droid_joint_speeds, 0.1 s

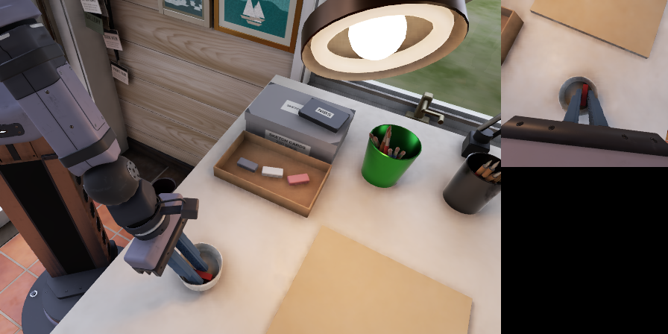R joints -42 51 98 49 15 -60, 415 398 -2, 12 38 -92, 84 -53 -11, 17. Torso joints 829. Camera 734 365 599, -67 25 -70, 29 96 7

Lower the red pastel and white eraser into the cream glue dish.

[0.03, -0.23, 0.10, -0.32, 0.09, 0.30, 0.87, 0.001]
